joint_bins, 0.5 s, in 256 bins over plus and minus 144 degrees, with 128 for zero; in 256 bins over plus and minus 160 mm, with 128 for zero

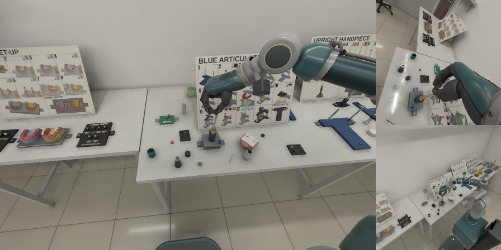R joints 113 65 -102 117 111 -54 -14, 466 -124 194, 3 5 -100, 46 89 5, 3, tips 15 37 124, 23 54 125, 7 56 125, -10 42 57, -22 42 52. Torso joints 559. Base. Head -6 49. Camera 130 -12 518, 65 -6 -75, -10 -100 0

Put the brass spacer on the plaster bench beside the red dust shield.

126 120 124 131 119 136 138 0 128 128 128 128 128 128 128 128 128 128 128 128 128 128 128 128 128 128 128 128 128
